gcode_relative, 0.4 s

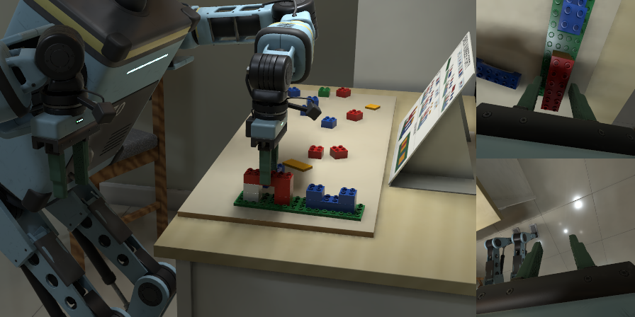R 293 -455 971, -1 0 -100, 0 -100 0, 46. L 464 -36 858, 0 0 -100, 12 -99 0, 46. Base. Camera 956 -1356 1436, -36 86 -36, 92 39 0

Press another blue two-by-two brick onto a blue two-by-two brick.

T2 G91 G1 X-0.6 Y8.3 Z21.3
